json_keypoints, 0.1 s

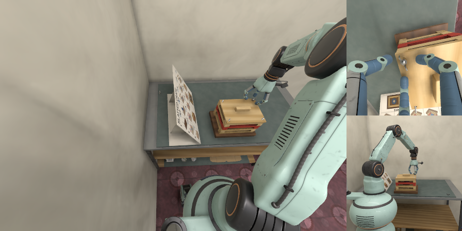R 482 -277 193, 0 0 -100, -74 68 -1, 50, tips 0 -33 146, 29 16 146, -29 17 146. Base. Camera 38 206 737, 54 -3 -84, -5 -100 0
{"arm": {"points": [481.2, -276.4, 312.8, 507.7, -300.7, 193.0, 455.7, -253.0, 192.7], "thumb": [0.0, -33.5, 146.5], "index": [28.7, 16.2, 146.4], "middle": [-28.7, 16.9, 146.3]}, "base": [0.0, 0.0, 0.000]}

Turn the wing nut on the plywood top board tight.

{"arm": {"points": [481.3, -276.4, 312.8, 499.7, -293.3, 193.0, 463.9, -260.4, 192.7], "thumb": [0.0, -17.5, 146.5], "index": [19.7, 11.2, 147.4], "middle": [-19.7, 11.9, 146.3]}, "base": [0.0, 0.1, 0.000]}
